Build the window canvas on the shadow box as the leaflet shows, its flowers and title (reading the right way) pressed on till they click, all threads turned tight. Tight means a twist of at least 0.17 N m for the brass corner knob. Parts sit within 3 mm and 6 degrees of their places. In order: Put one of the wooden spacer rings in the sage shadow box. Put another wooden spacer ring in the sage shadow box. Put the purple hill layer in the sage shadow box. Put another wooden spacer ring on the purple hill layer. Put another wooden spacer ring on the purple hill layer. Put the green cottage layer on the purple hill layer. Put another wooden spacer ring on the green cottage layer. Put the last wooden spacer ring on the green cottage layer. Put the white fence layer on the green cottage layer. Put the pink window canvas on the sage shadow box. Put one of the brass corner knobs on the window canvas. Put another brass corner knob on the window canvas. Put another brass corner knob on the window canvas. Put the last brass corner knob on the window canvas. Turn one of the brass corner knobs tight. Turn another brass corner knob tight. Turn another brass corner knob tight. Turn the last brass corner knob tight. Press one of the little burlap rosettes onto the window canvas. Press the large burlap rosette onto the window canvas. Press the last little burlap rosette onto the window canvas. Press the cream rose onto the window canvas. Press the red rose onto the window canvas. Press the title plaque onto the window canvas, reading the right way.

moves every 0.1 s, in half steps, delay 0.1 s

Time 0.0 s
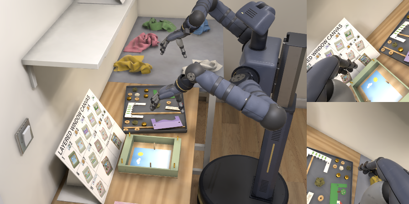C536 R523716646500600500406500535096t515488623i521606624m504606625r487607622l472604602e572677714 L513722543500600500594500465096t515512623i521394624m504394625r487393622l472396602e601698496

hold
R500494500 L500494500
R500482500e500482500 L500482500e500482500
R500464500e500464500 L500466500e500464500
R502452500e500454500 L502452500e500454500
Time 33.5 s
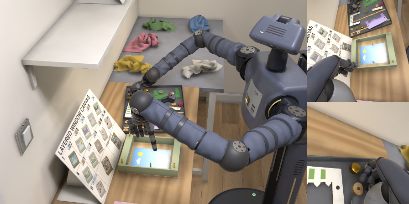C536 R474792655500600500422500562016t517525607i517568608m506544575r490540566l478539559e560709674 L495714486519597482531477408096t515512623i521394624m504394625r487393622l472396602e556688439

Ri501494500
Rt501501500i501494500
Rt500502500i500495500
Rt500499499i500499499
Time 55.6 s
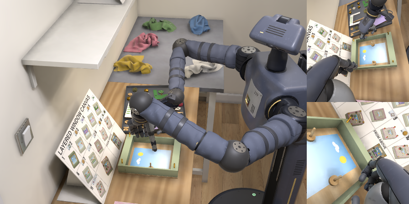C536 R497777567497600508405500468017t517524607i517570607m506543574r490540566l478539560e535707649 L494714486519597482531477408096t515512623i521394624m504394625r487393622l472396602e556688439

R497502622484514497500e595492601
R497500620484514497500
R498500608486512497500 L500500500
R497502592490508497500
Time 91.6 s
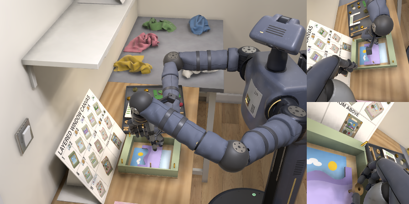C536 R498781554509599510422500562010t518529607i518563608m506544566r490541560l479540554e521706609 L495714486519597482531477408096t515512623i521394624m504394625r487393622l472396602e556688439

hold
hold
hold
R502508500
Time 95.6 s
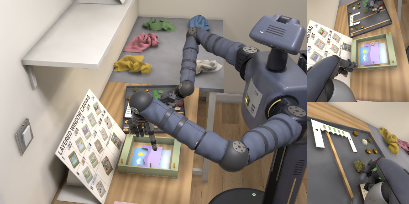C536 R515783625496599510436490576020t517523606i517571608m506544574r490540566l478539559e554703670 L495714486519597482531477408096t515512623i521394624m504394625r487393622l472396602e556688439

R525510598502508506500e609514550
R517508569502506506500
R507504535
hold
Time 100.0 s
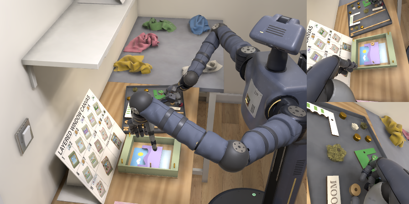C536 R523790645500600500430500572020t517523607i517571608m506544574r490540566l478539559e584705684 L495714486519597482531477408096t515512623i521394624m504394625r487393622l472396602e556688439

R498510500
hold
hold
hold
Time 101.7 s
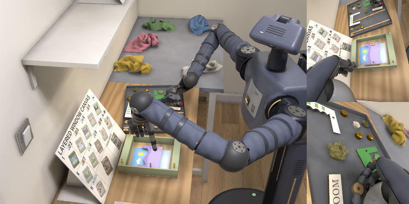C536 R523792645500600500430500572009t518529606i518563608m506544570r491540562l479539556e583706684 L495714486519597482531477408096t515512623i521394624m504394625r487393622l472396602e556688439

R500494500m500500497r500501498l500501498
R502482500
R502466500
R500452500i500496498m500500499r499501499
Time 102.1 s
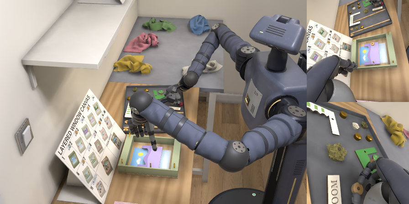C536 R523789644500600500430500572009t518529606i518563608m506544567r491541560l479540554e584705684 L494714486519597482531477408096t515512623i521394624m504394625r487393622l472396602e556688439

R497446490500498500500
R494446473500496500500
R488458447500494500500
R482478420500490500500
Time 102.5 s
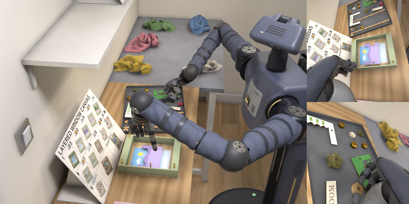C536 R522778641500600500429500571009t518529606i518562608m506544566r490541559l479540554e587704685 L495714486519597482531477408096t515512623i521394624m504394625r487393622l472396602e556688439

R475494400502488500500e385496461
R472502386500486500500e368490444
R471500380500484500500e369496426
R473500378500484498500e380506417
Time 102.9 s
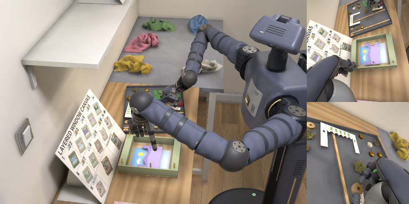C536 R517777619500600500423500564009t518529606i518562608m506544566r490541559l479540554e565703677 L495714486519597482531477408096t515512623i521394624m504394625r487393622l472396602e556688439

R473500376500484500500e389506408
R471500376498484500500e401506398
R471500376498484500500e415506399
R471498376500484500500e426506394
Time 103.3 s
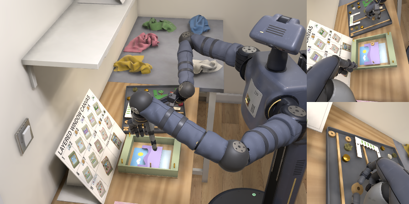C536 R510777593500600500416500554009t518529606i518562608m506544566r490541559l479540554e541704658 L495714486519597482531477408096t515512623i521394624m504394625r487393622l472396602e556688439

R473498378500484500500e438508391
R473498378498484500500e450506392
R473500378498484500500e460510393
R473500378500484500500e468510395
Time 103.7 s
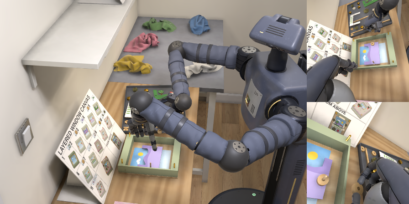C536 R504777566500600500410500544009t518529606i518562608m506544566r490541559l479540554e527706635 L495714486519597482531477408096t515512623i521394624m504394625r487393622l472396602e556688439

R471500378500484502500e476508394
R471498378498486502500e484504395
R475498384498486502500e491504399
R476498396498486500500e499508412
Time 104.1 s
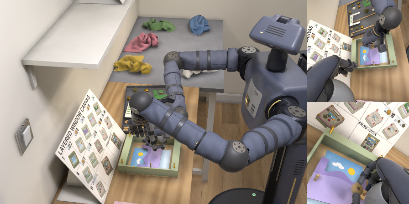C536 R498777540501600500406500534009t518529606i518562608m506544566r490541559l479540554e521707612 L494714486519597482531477408096t515512623i521394624m504394625r487393622l472396602e556688439

R480504418498490500500e503510432
R488512449498494502500e503510454
R494512473500496502500
R495506492
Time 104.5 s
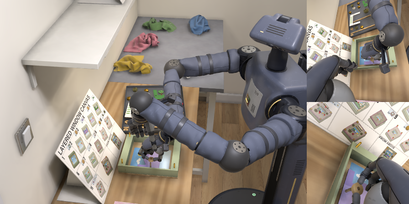C536 R494778525501600500404501528009t518529606i518562608m506544566r490541559l479540554e521709597 L495714486519597482531477408096t515512623i521394624m504394625r487393622l472396602e556688439

R498500500
R500500502498500502500
hold
hold
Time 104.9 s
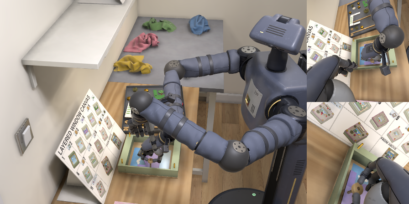C536 R494779524500600499404500527009t518529606i518562608m506544566r490541559l479540554e522710596 L495714486519597482531477408096t515512623i521394624m504394625r487393622l472396602e556688439

R500504500
R500508500
R500510500
R500508500
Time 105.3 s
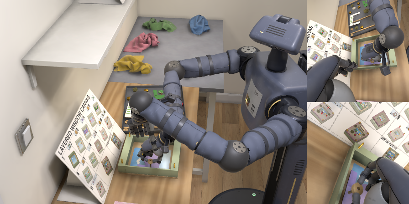C536 R494780524500600499404500527009t518529606i518562608m506544566r490541559l479540554e522710596 L495714486519597482531477408096t515512623i521394624m504394625r487393622l472396602e556688439

R502508500
R502508502
R500506502
hold
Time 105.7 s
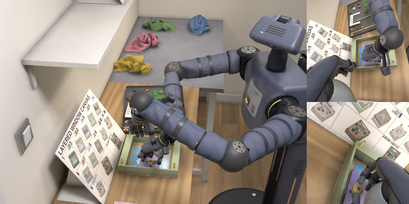C536 R494781524500600499404500527009t518529606i518562608m506544566r490541559l479540554e522711596 L495714486519597482531477408096t515512623i521394624m504394625r487393622l472396602e556688439

R500500500
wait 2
R500508500
R500518500
R500524500
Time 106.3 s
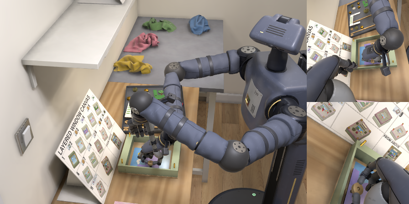C536 R494783524500600499404500527009t518529606i518562608m506544566r490541559l479540554e522712595 L495714486519597482531477408096t515512623i521394624m504394625r487393622l472396602e556688439

R500522500
R500516500
R500510500
hold
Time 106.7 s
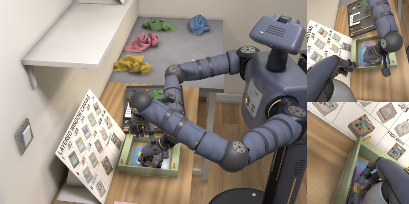C536 R494787524500600499404500527009t518529606i518562608m506544566r490541559l479540554e522715595 L495714486519597482531477408096t515512623i521394624m504394625r487393622l472396602e556688439

hold
hold
Rt499500500i500498499
Rt501500500i500499500
Rt500498500i500502500
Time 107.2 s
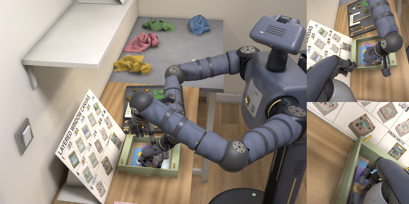C536 R494787524500600499404500527009t518529606i518563608m506544566r490541559l479540554e522715595 L495714486519597482531477408096t515512623i521394624m504394625r487393622l472396602e556688439

Rt500497500i500503500
Rt499496500i499504499
Rt499493500i499509499m500500502r500500502l500500501
Rt498489502i498513500m500499505r500500503l500499503
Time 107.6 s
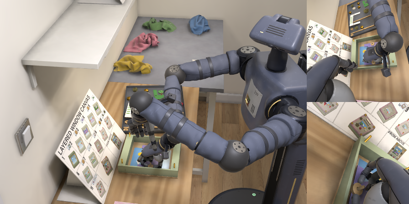C536 R494787524500600499404500527014t518526606i517566608m506544566r490541559l479540554e522715595 L495714486519597482531477408096t515512623i521394624m504394625r487393622l472396602e556688439

Rt498492501m500500506r500500503l501498503
Rm500500505r500500503l501499503
Rm500500503l500500502
Rr500500502l500500502
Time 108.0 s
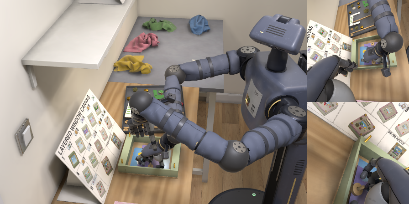C536 R494787524500600499404500527030t515516607i516578608m506544572r490541563l479539557e522715595 L495714486519597482531477408096t515512623i521394624m504394625r487393622l472396602e556688439

Rm500500501r500500502
R500494500
R500484500r500499501
R500466500e496474500
R500446500
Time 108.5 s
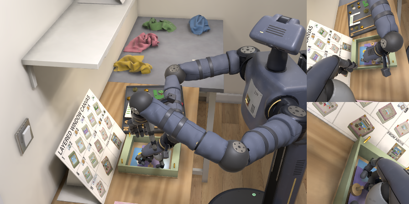C536 R494786524500600499404500527030t515516607i516578608m506543574r490541565l479539559e522714595 L495714486519597482531477408096t515512623i521394624m504394625r487393622l472396602e556688439

R503444512502502500500
R506460531502508498500
R510480555500514498500
R512496583500520500500
